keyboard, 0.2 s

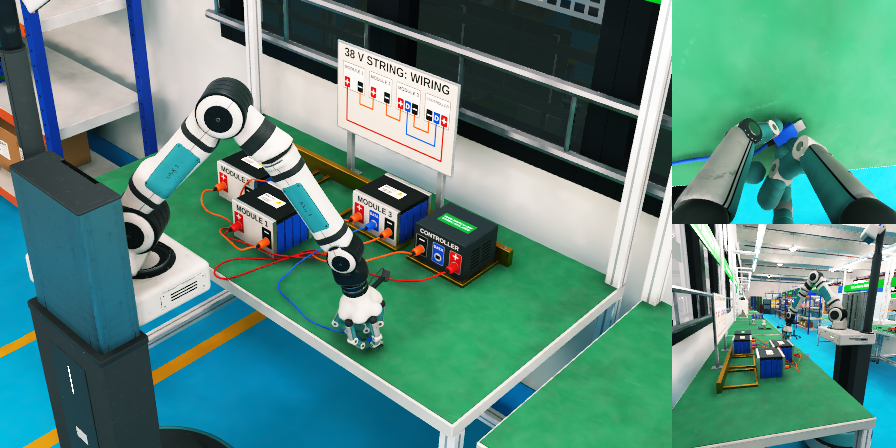R 86 1377 1632, 24 97 1, -8 3 -100, 11, tips 0 -16 149, -20 6 93, 4 11 144, -9 9 143, -26 -8 108. Base. Camera 1394, 0 54 84, 100 -1 0

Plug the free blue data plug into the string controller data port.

> x11 thumb 0 -5 1
